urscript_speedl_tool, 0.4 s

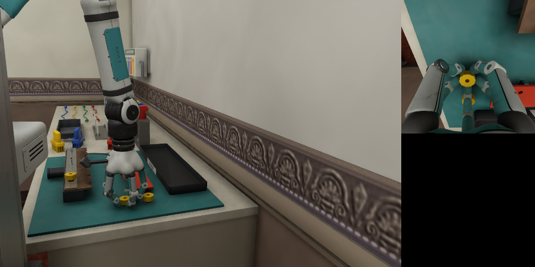R -199 388 804, 0 100 0, 55 0 83, 31, tips 0 -24 145, 20 -8 146, 12 19 146, -16 19 147, -24 -7 147. Camera 411, 1 23 97, 100 -3 0

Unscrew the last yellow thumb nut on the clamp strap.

speedl(in_tool([0.000, 0.001, 0.000, 0.00, 0.00, 0.00]), a=5)
rq_move(189)
set_thumb([0.000, 0.000, 0.003])
set_index([0.005, 0.002, 0.003])
set_middle([0.003, 0.003, 0.003])
set_ring([0.004, -0.003, 0.000])
set_little([0.000, 0.000, 0.001])
